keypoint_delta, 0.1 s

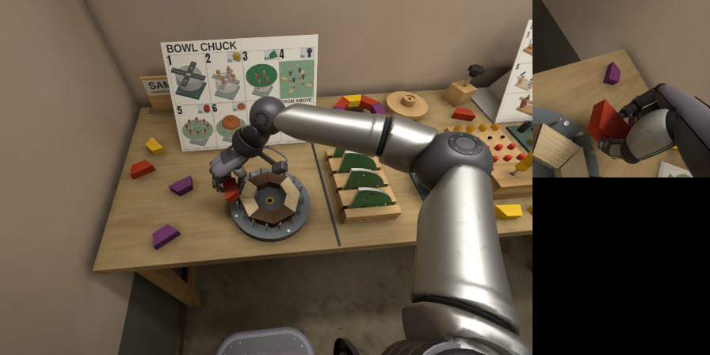R -84 488 321, 1 100 0, -96 0 -29, 16, tips 12 19 104, 12 58 105, 6 38 52, -8 36 47. Base. Head -6 54. Camera 1445, 0 81 58, 100 0 0

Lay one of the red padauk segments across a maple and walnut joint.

R517499521486499487514499512t501518495i503482495m500500500r500499501 B500500500 E500500
